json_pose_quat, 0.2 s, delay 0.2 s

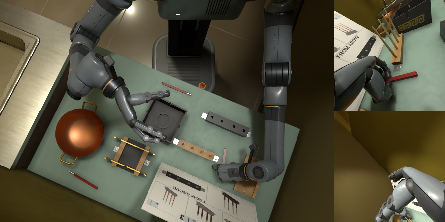R 493 -123 461, 10 98 -17, 99 -10 4, 96, tips 17 -13 122, 29 106 123, 6 107 125, -18 107 121. L 645 122 0, -4 1 -100, -18 98 1, 0, tips 17 -35 107, 25 -55 108, 6 -44 71, -13 -40 63. Base. Camera 594 -114 1159, -16 0 -99, 0 100 0
{"right": {"position": [0.493, -0.123, 0.461], "rotation": [0.423, -0.557, -0.523, -0.488], "gripper": 0.096, "thumb": [0.017, -0.013, 0.122], "index": [0.029, 0.106, 0.123], "middle": [0.006, 0.107, 0.125], "ring": [-0.018, 0.107, 0.121]}, "left": {"position": [0.645, 0.122, 0.000], "rotation": [0.020, 0.091, -0.996, -0.005], "gripper": 0.000, "thumb": [0.017, -0.035, 0.107], "index": [0.025, -0.055, 0.108], "middle": [0.006, -0.044, 0.071], "ring": [-0.013, -0.040, 0.063]}, "base": [0.000, 0.000, 0.000]}

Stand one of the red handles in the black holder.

{"left": {"position": [0.645, 0.121, 0.019], "rotation": [0.019, 0.091, -0.996, -0.004], "thumb": [0.018, -0.039, 0.105], "index": [0.025, -0.049, 0.105], "middle": [0.006, -0.044, 0.066], "ring": [-0.013, -0.041, 0.058]}}
